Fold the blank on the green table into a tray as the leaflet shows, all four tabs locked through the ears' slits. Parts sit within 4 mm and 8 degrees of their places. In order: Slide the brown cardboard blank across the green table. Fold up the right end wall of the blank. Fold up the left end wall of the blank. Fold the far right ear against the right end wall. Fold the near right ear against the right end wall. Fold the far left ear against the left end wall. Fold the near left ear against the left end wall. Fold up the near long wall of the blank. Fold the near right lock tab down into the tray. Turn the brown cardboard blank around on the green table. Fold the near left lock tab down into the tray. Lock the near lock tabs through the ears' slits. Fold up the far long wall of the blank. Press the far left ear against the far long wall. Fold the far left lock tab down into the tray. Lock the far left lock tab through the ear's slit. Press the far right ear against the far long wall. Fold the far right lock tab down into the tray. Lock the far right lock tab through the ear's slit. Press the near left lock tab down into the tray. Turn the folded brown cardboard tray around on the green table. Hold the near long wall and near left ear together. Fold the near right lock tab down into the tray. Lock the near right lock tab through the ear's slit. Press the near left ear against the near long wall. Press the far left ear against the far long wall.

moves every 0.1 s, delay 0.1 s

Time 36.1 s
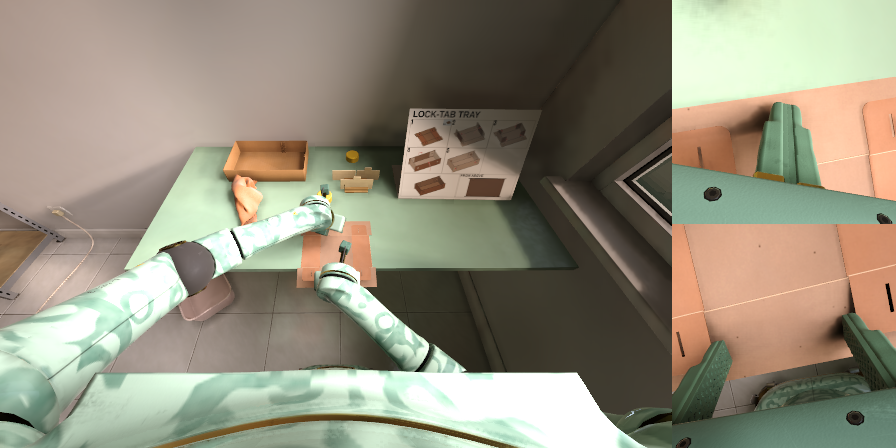C554 R499659316501591542600499500085e553614244 L496658362518587546594499465000e434588291 E500554

hold
hold
hold
hold
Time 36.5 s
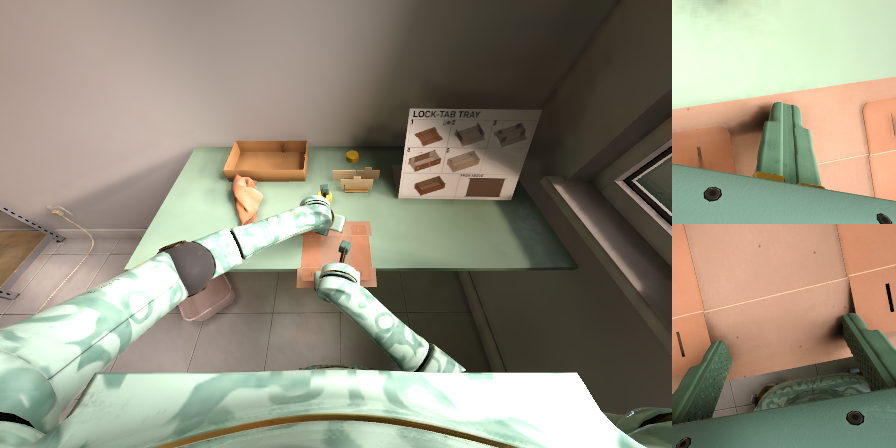C554 R499660315501591542600499500085e553614244 L496658362518587546594499465000e434588291 E500554

hold
hold
hold
hold
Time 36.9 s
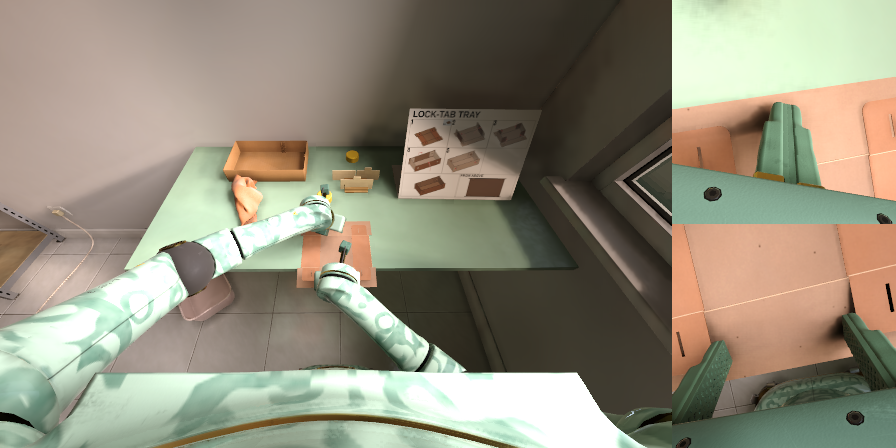C554 R499659315501591542600499500085e553614244 L496658361518587546594499465000e434588291 E500554

hold
hold
hold
hold
